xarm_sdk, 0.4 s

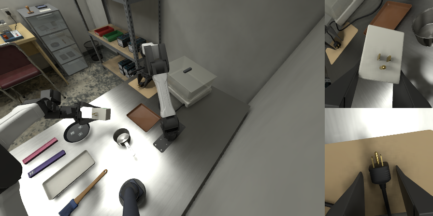R 457 -457 17, 4 20 -98, 100 7 6, 56. L 362 -102 123, -32 -79 -53, -47 62 -63, 55. Camera -110 -55 637, 41 -44 -80, -74 -68 0
right.set_servo_cartesian([457.1, -456.8, 16.9, 176.6, -11.5, 94.5])
right.set_gripper_position(634)
left.set_servo_cartesian([362.4, -102.4, 123.1, -129.9, -34.2, -176.7])
left.set_gripper_position(621)

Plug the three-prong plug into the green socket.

right.set_servo_cartesian([457.6, -457.5, 16.2, 176.4, -11.3, 94.4])
right.set_gripper_position(279)
left.set_servo_cartesian([362.3, -102.3, 122.8, -130.1, -34.2, -176.6])
left.set_gripper_position(507)
